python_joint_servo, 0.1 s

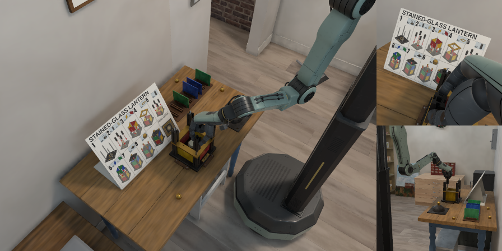R joints -67 5 106 -28 -79 73, 372 470 219, 3 36 -93, 100 -4 1, 8, tips 20 37 148, 21 75 149, 8 54 76, -14 52 67. Torso joints 822. Base. Camera -16 1113 1285, 34 -51 -79, -82 -57 1
arm.servo_j([-1.161, 0.095, 1.849, -0.495, -1.382, 1.278])
arm.gripper.move(0.008)
arm.move_thumb(0.020, 0.037, 0.148)
arm.move_index(0.021, 0.075, 0.149)
arm.move_middle(0.008, 0.054, 0.076)
arm.move_ring(-0.014, 0.052, 0.067)
torso.move(0.822)
base.move(0.000, 0.000, 0.000)

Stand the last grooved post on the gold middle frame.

arm.servo_j([-1.161, 0.075, 1.791, -0.504, -1.311, 1.318])
arm.gripper.move(0.000)
arm.move_thumb(0.022, 0.051, 0.144)
arm.move_index(0.023, 0.063, 0.146)
